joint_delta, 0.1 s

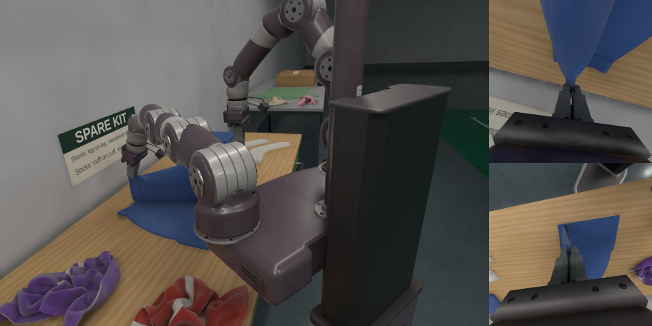R joints -14 11 15 108 0 46 -24, 403 -104 1069, 1 0 -100, -61 79 0, 7. L joints -6 80 -2 30 -13 49 49, 740 161 940, 42 13 -90, -56 81 -15, 8. Torso joints 745. Base. Camera -380 472 1401, 74 -56 -38, -62 -79 -5

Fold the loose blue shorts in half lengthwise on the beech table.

R497499502503500497503500 L501488509512501487501496 B500500500
